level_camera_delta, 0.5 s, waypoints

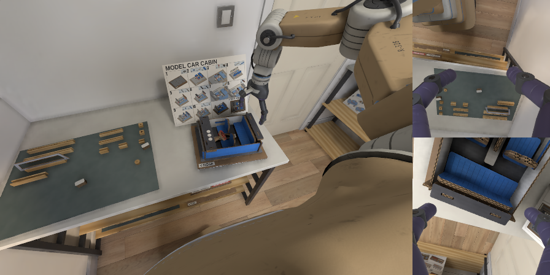R 185 465 500, 0 100 0, -53 0 85, 106, tips 0 -62 146, 0 61 147. L -339 146 -91, -1 100 0, -87 -1 -49, 60, tips 0 39 146, 0 -38 146. Base. Head -31 52. Camera 649, 0 78 62, 100 0 0

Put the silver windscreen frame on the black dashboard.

R480500502500435500467t500513500i500478500 L499500500500500500501t500500500i500500500 B500500500
